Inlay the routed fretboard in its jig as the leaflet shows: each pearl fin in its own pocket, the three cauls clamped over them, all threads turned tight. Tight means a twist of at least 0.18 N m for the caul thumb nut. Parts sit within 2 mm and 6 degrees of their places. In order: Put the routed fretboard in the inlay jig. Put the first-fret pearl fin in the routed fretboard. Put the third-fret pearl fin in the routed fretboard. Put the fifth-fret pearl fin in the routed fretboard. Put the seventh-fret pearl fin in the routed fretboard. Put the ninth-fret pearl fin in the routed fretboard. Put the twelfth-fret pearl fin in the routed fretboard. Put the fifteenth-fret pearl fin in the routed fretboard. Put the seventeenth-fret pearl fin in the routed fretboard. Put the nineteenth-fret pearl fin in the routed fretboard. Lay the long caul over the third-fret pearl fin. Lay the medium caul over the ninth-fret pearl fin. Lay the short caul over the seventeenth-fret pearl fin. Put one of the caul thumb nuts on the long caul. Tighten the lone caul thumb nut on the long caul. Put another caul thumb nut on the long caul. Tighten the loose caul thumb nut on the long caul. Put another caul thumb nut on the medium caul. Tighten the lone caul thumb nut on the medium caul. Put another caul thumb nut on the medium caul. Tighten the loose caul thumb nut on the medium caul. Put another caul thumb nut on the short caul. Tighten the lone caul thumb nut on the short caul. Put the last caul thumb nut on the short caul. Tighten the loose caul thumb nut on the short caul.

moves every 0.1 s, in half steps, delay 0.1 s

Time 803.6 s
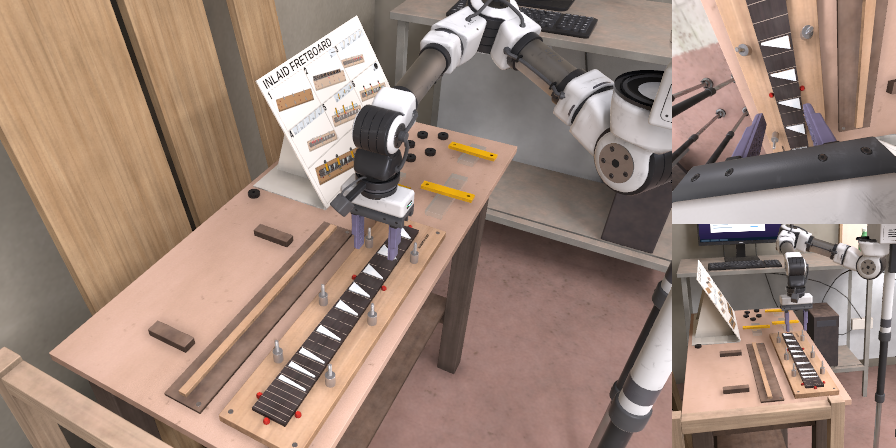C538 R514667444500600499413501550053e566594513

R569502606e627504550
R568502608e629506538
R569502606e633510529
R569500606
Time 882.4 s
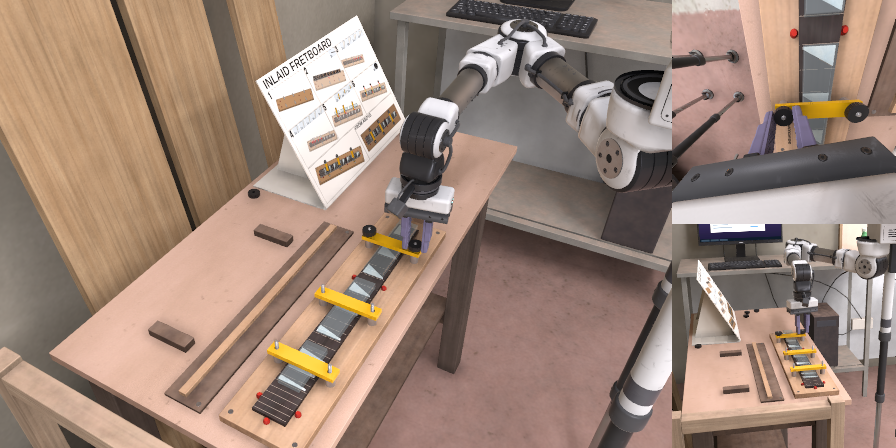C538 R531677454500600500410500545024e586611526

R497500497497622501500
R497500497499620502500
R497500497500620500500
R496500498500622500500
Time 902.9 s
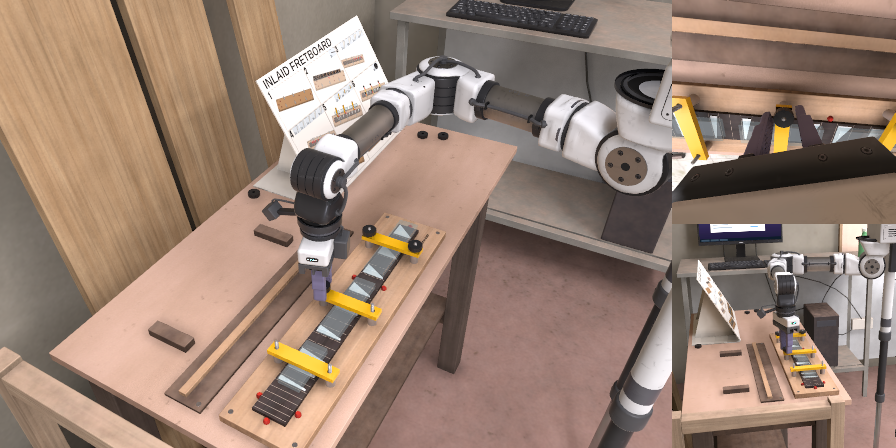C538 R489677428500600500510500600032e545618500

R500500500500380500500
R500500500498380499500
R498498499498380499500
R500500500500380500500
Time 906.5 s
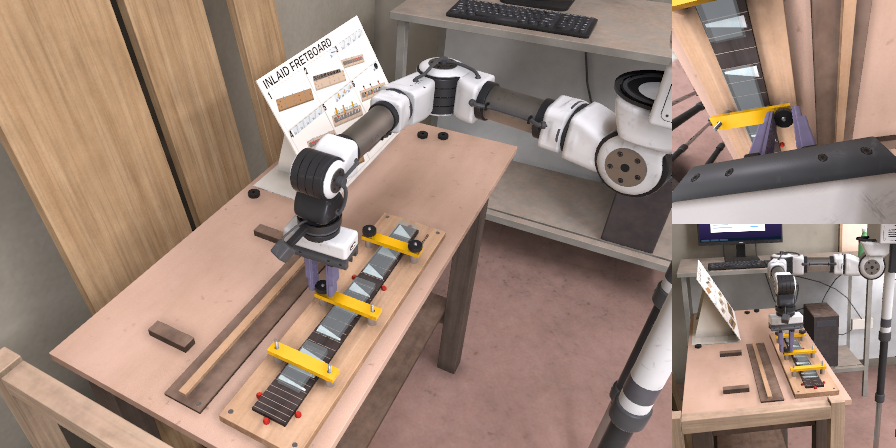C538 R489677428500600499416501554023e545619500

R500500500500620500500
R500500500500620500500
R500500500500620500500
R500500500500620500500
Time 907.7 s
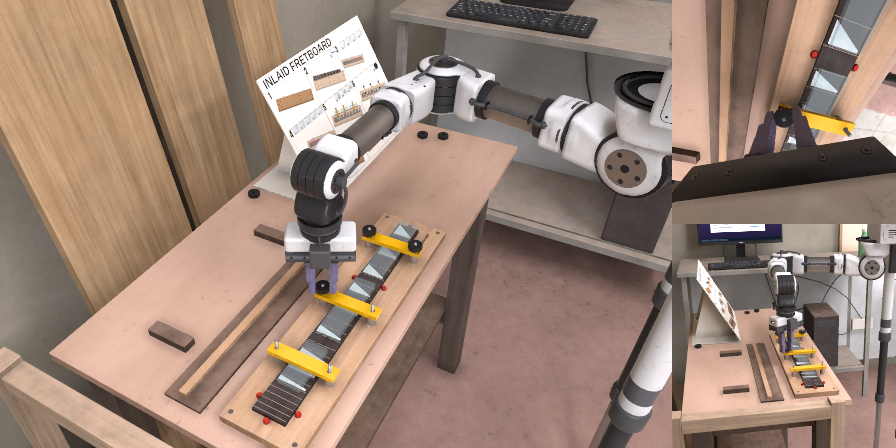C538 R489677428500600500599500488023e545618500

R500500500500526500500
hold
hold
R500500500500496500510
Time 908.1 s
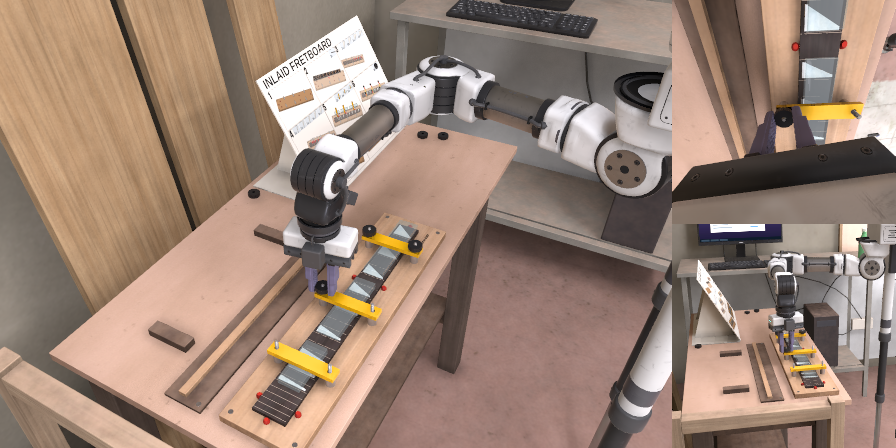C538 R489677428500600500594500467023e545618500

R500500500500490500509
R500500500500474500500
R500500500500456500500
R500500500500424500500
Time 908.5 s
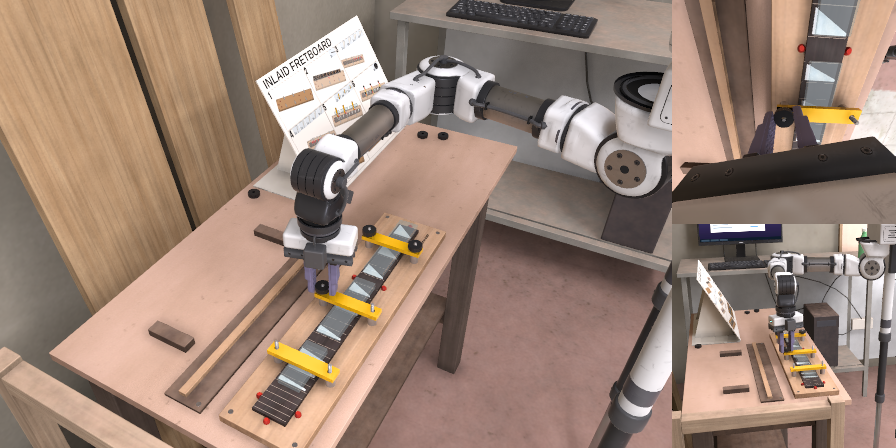C538 R489677428500600500598500481032e545618500

R500500500500396500500
R500500500500382500500
R500500500500380500500e498510499
R500500500500380500500
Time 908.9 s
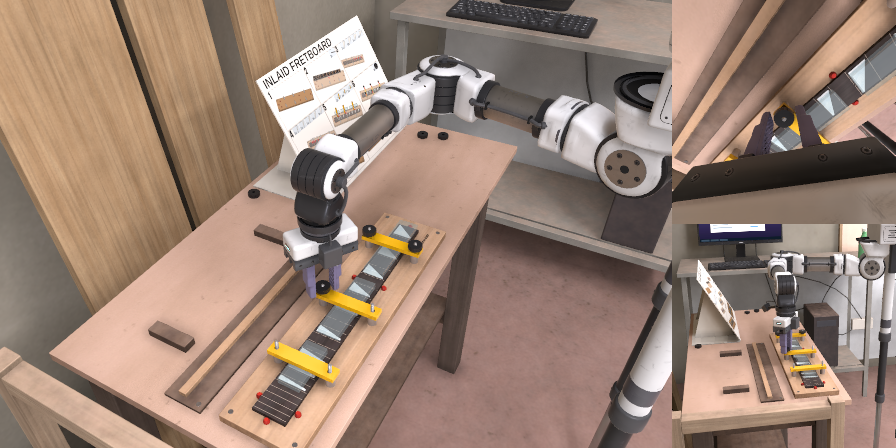C538 R489677428500600499584500554032e545618500

R500500500500380500500
R500500500500380500500
R500498500500380500500
R500500500500380500500
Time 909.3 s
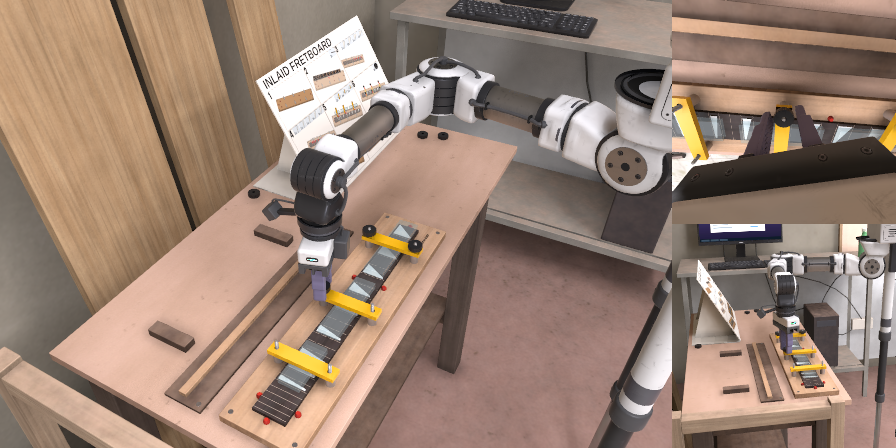C538 R489677428500600499510501600032e545619500

R500500500500380500500e500506500
R500500500500380500500
R500500500500380500500
R500498500500380500500
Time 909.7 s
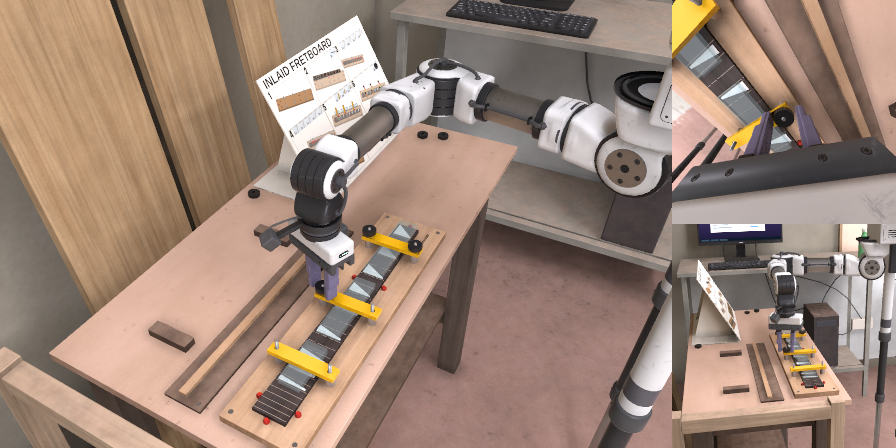C538 R489677428500600499428501570032e545619500

R500500500500380500500
R500500500500380500500
R500500500500380500500e498508499
R500500500500378500500
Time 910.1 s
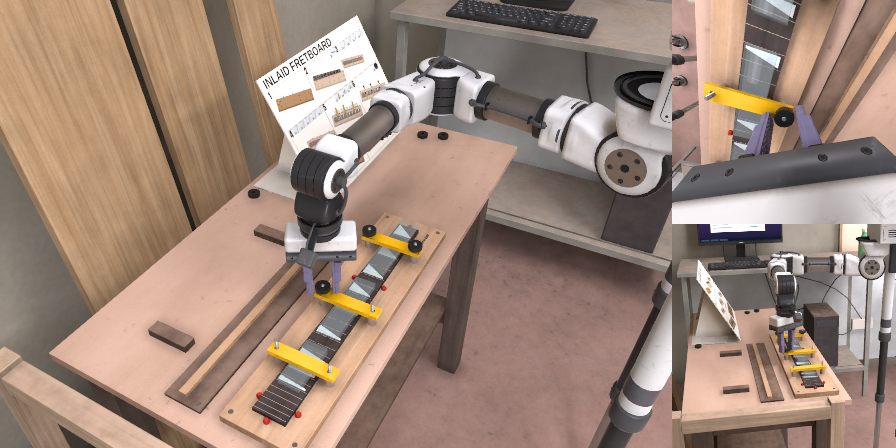C538 R489677428500600500401500487032e545619500

R500500500500378500500
R500500500500380500500
R500500500500380500500
R500500500500380500500
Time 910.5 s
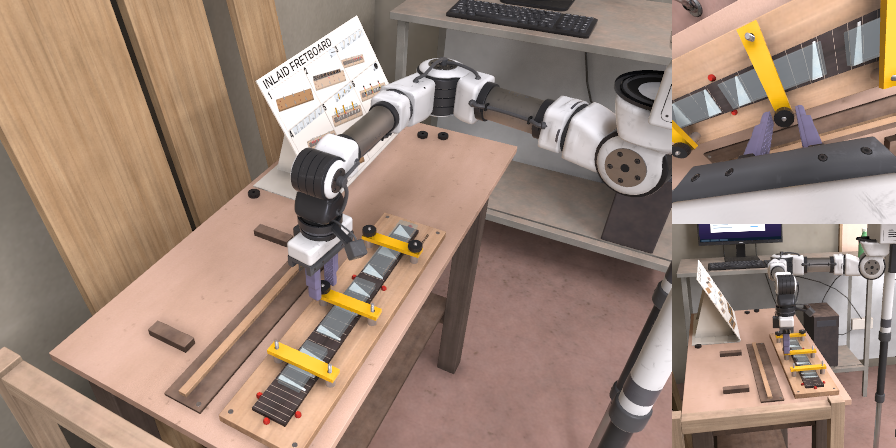C538 R489677428500600499449499414032e545619500

R500500500501388498500e498506499
R500500500501430498500
R500502500500474500500
R500500500
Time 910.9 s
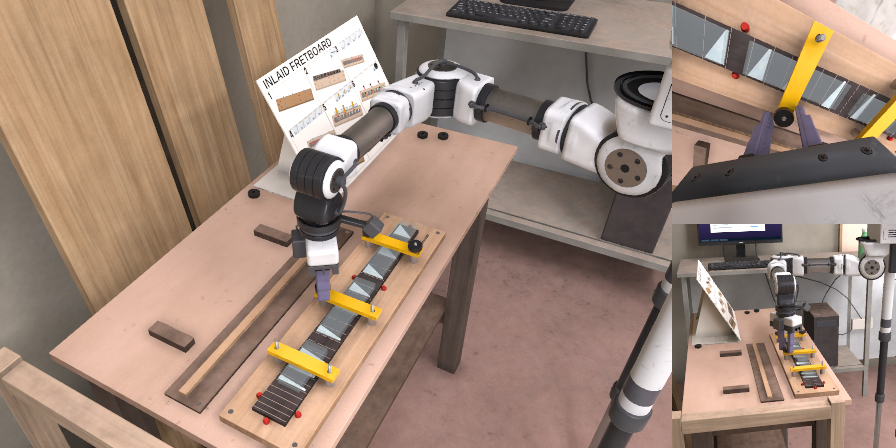C538 R489677428501600499511499401032e544620500

R500500500
R500500500500502500482
R500500500500506500500
R500500500500510500500
R500500500500524500500
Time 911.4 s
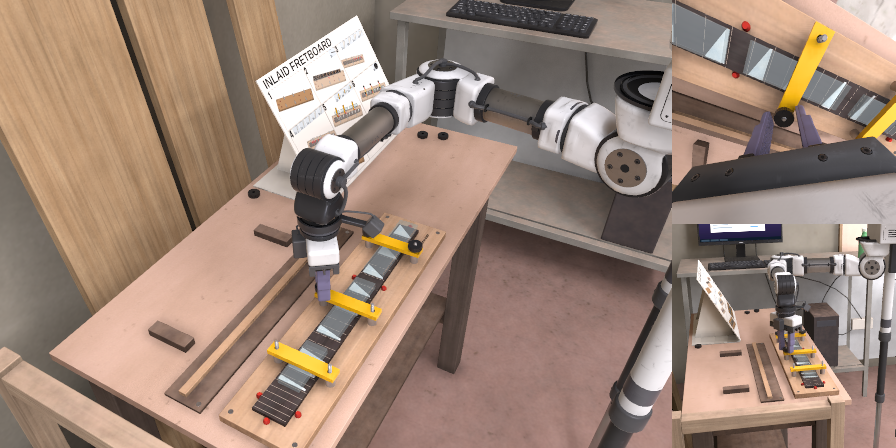C538 R489677428500600499510499400029e545620500

R500500500500544500500
R500500500500576500500
R500500500500604500500
R500500500500618500500
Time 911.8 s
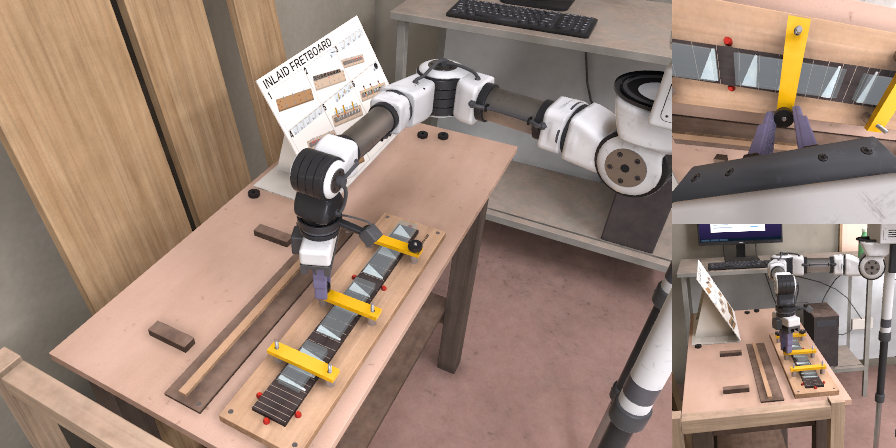C538 R489677428500600499476500403025e545619500

R500500500500620500500
R500500500500620500500e499506502
R500500500500620500500
R500500500500620500500
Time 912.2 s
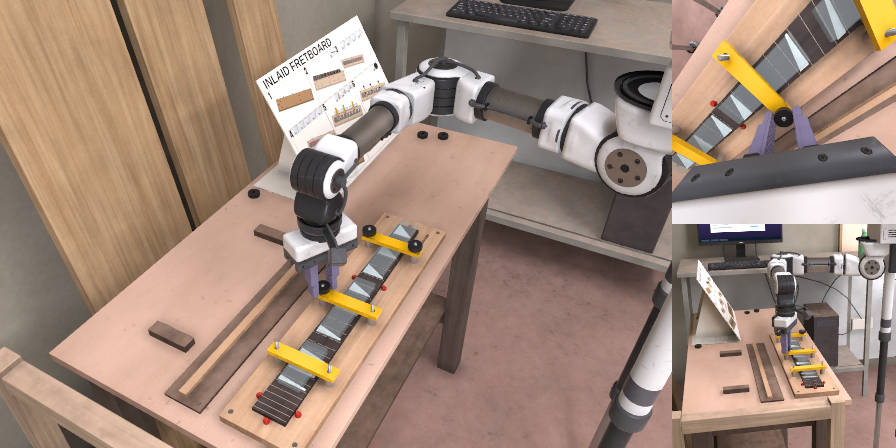C538 R489677428500600499410500457025e545619500

R500500500500620500500
R500500500500620500500
R500500500500622500500
R500500500500622500500e499506502
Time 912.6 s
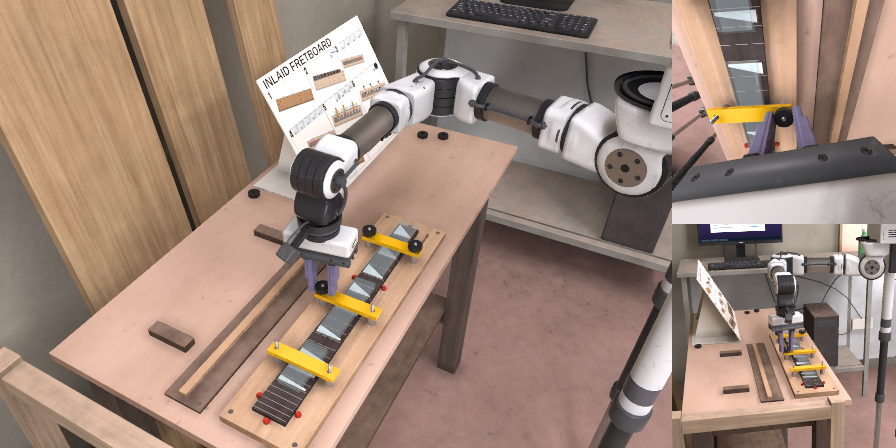C538 R489677428500600499410501544025e545619500

R500500500500620500500
R500500500500620500500
R500500500500620500500
R500500500500620500500
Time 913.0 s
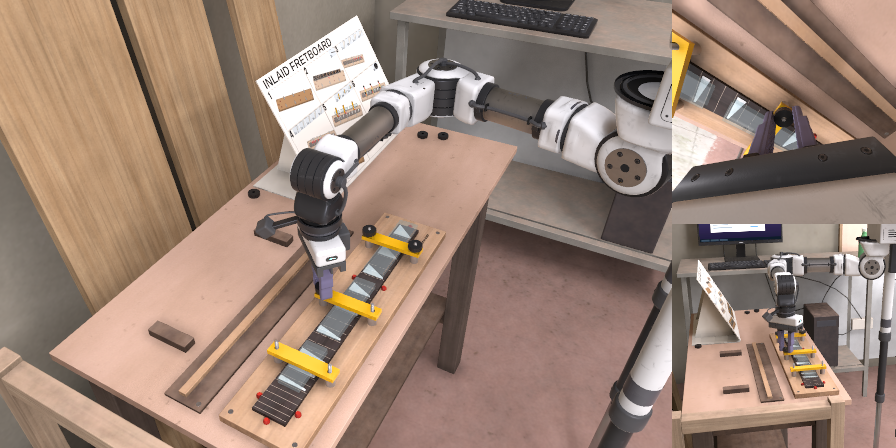C538 R489677428500600499479501598025e545619500

R500500500500620500500
R500500500500620500500
R500500500500620500500e498506499
R500500500500620500500
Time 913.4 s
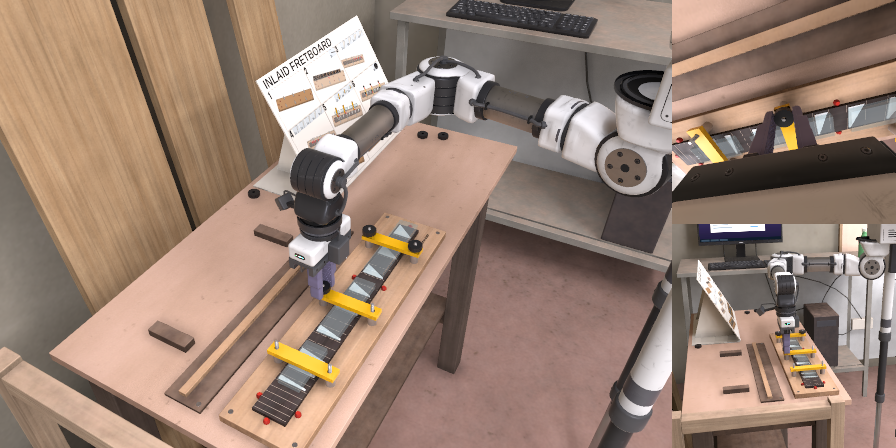C538 R489677428500600499563500577025e545618500

R500500500500620500500
R500500500500622500500
R500500500500614500500
R500500500500570500500
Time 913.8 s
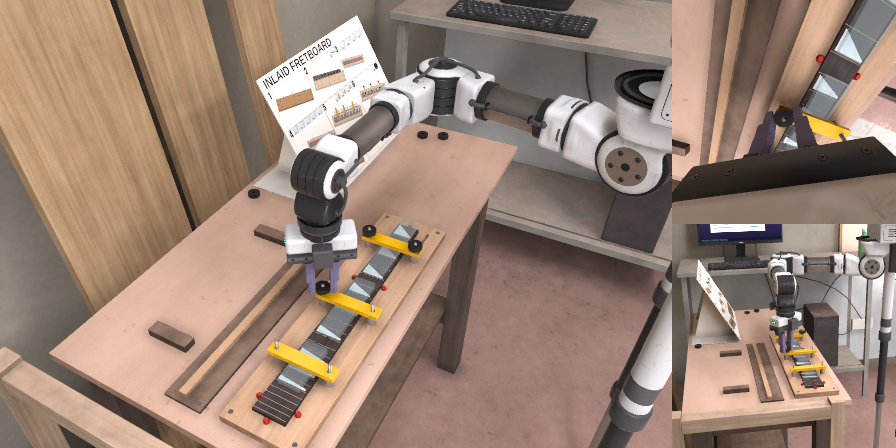C538 R489677428500600499600500498025e545619500

R500500500500524500500
R500500500500504500500
hold
R500500500500500500510
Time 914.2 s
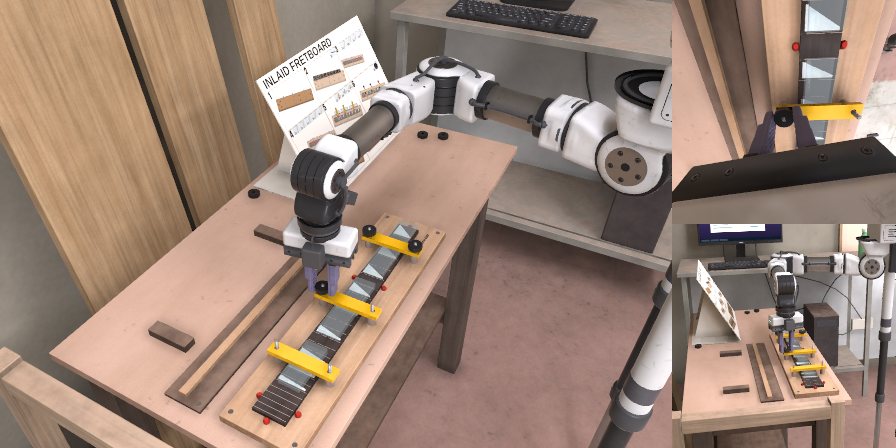C538 R489677428500600499595500467025e545618500

R500500500500500500507
hold
hold
hold
hold
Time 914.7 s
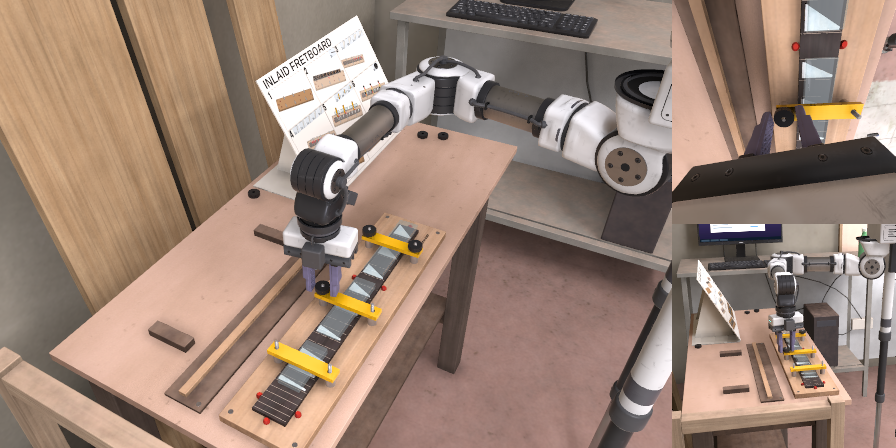C538 R489677428500600499595500467032e545618500

R500500500500492500500
R500500500500454500500
R500500500500410500500
R500500500500390500500
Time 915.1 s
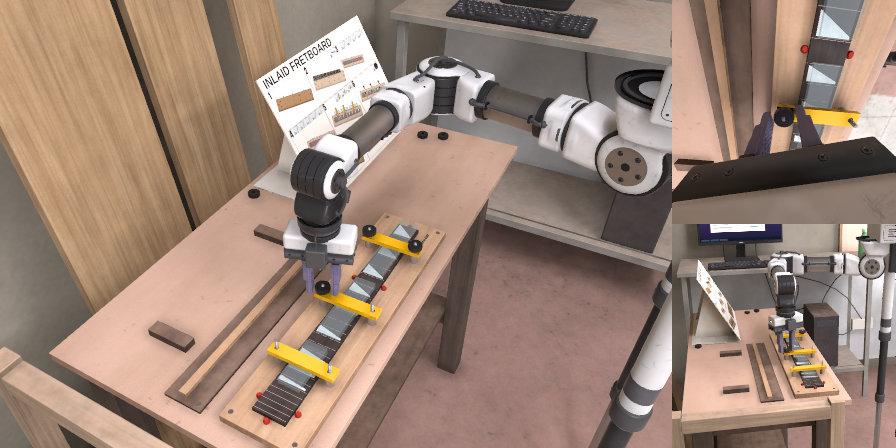C538 R489677428500600499600500491032e545618500

R500500500500388500500e500504500
R500500500500388500500
R500500500500388500500
R500500500500386500500
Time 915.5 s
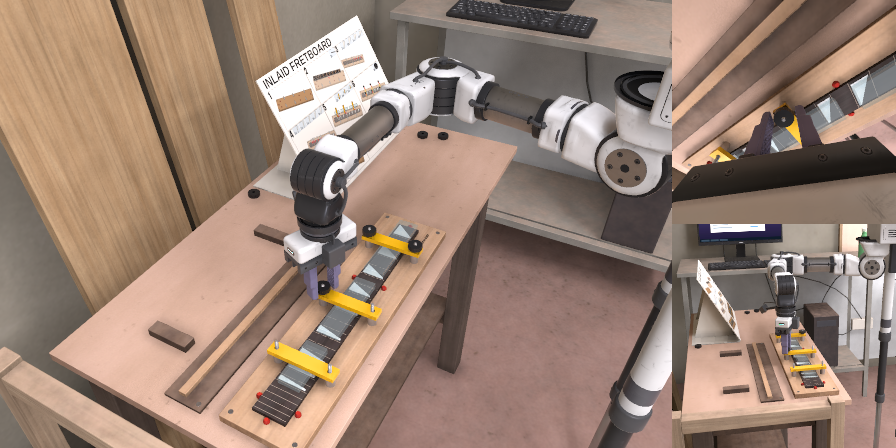C538 R489677428501600499573500568032e545619500

R500500500500386500500
R500500500500388500500e498508499
R500500500500388500500
R500500500500386500500
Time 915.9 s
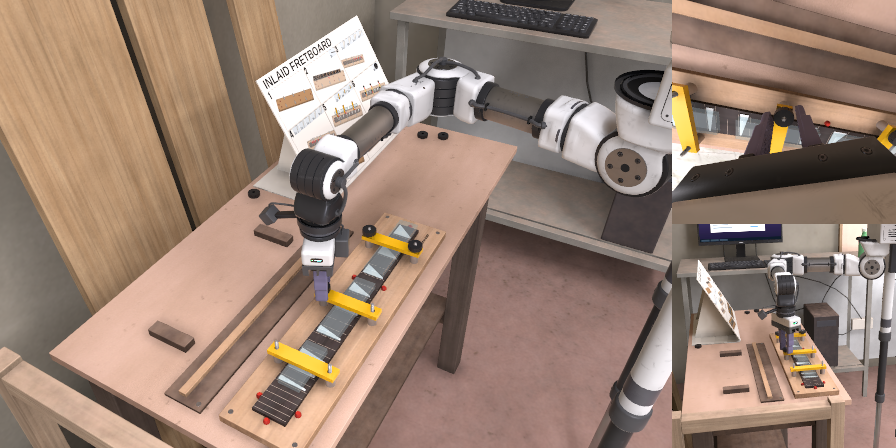C538 R489677428501600500498500600032e544619500

R500500500500386500500
R500500500498388499500
R500500500498388499500
R500500500500388500500
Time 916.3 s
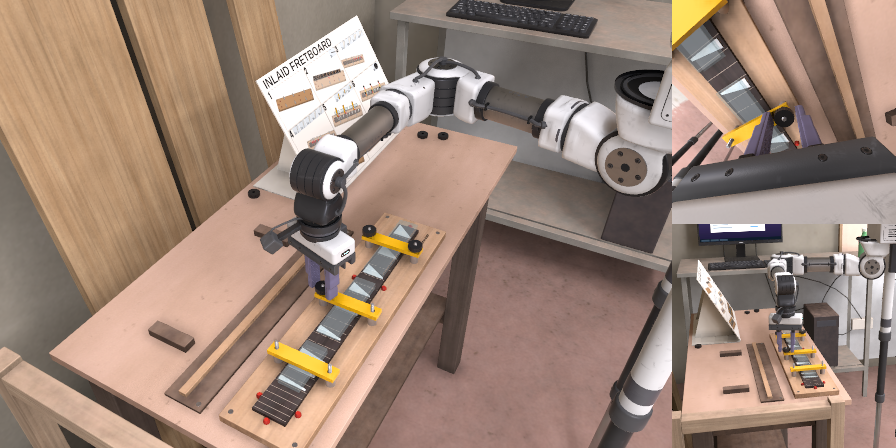C538 R489677428501600499424501565032e544619500

R500500500500386500500e498506499
R500500500500386500500
R500500500500388500500
R500500500500388500500
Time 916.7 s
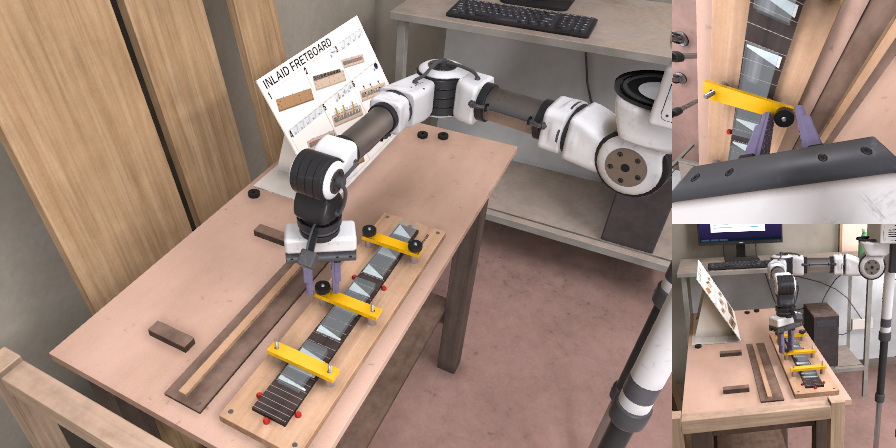C538 R489677428501600500401501486032e544619500

R500500500498394499500
R500500500498434499500
R500500500500476500500
hold
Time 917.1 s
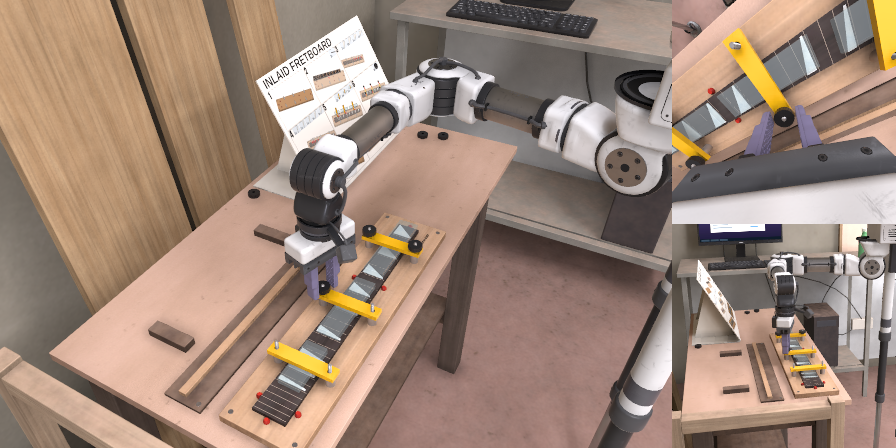C538 R489677428501600499427500432032e545619500

hold
R500500500500500500482
hold
hold
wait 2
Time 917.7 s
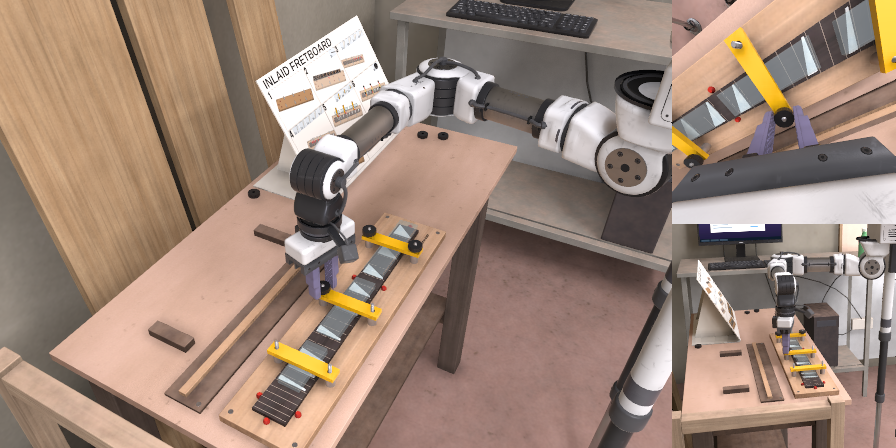C538 R489677428501600499427500431024e544619500

hold
R500500500500508500500
R500500500500548500500
R500500500500590500500e499506502
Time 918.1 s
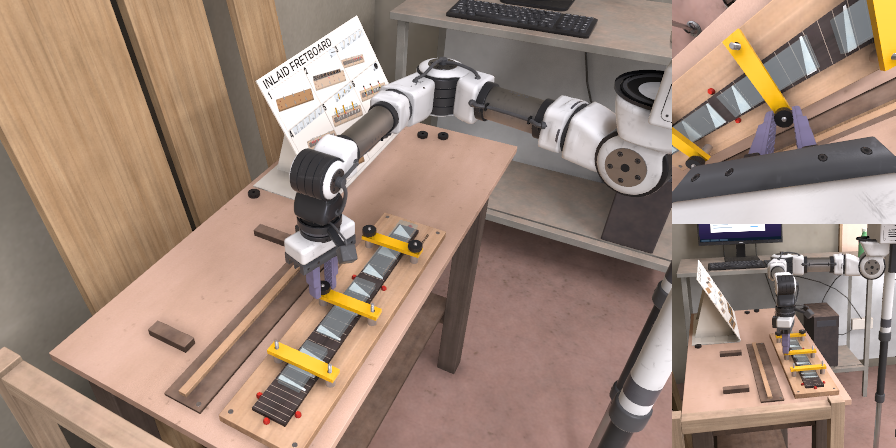C538 R489677428501600499423500436024e544619500

R500500500500608500500
R500500500500612500500
R500500500500614500500
R500500500500614500500
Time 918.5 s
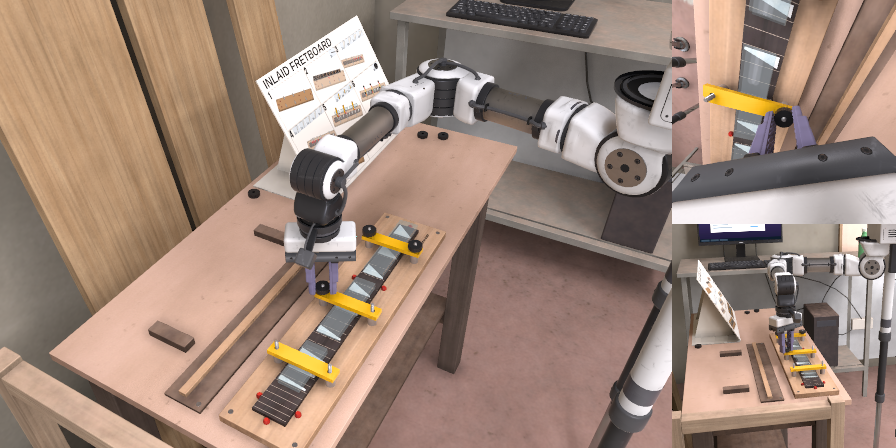C538 R489677428501600499401501511024e545619500

R500500500500612500500e498504499
R500500500500612500500
R500500500500614500500
R500500500500614500500
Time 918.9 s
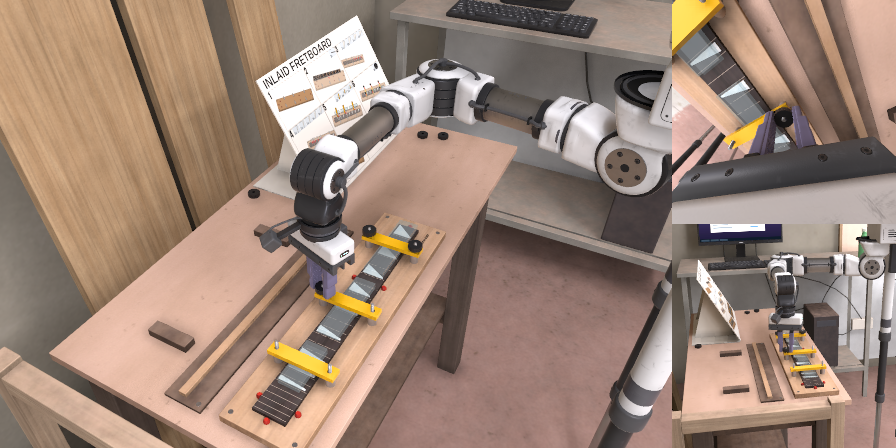C538 R489677428500600499442501582024e545620500

R500500500500614500500
R500500500500612500500
R500500500501612498500e498506499
R500500500501614498500
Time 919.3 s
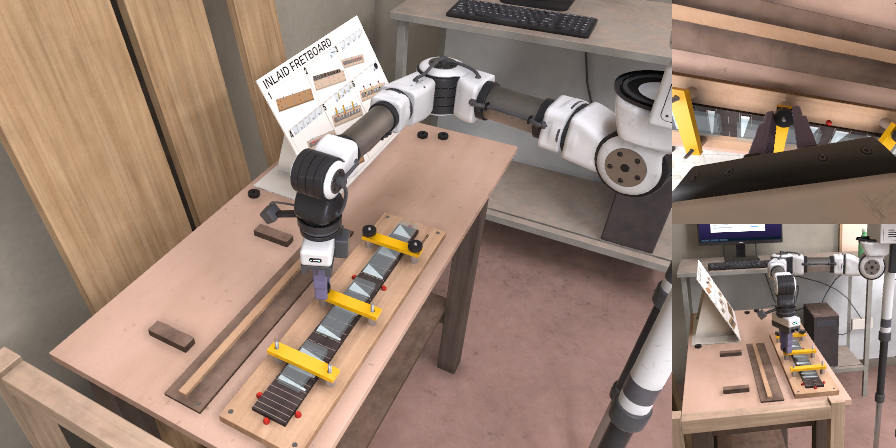C538 R489677428500600499522501598024e545619500

R500500500500616500500
R500500500500616500500
R500500500500614500500
R500500500500614500500
